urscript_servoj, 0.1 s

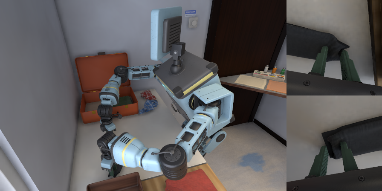R joints 125 9 -114 77 101 -69 41, 554 -29 25, 0 0 -100, -41 91 0, 26. L joints 109 38 -89 88 82 -84 19, 567 220 25, 0 -1 -100, 51 86 0, 26. Torso joints 368. Base. Camera 546 778 773, -23 -83 -50, -96 29 -3
servoj([2.1862, 0.1589, -1.9882, 1.3431, 1.7607, -1.2037, 0.7074]) # right
rq_move(195) # right
servoj([1.9061, 0.6688, -1.5494, 1.5312, 1.4298, -1.4649, 0.3284]) # left
rq_move(194) # left
set_torso([0.368])
set_base([0.000, 0.000, 0.0000])

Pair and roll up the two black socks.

servoj([2.2136, 0.1796, -2.0009, 1.3475, 1.7882, -1.2049, 0.6970]) # right
servoj([1.9242, 0.6766, -1.5406, 1.5268, 1.4439, -1.4841, 0.3144]) # left
set_base([0.000, 0.000, -0.0001])
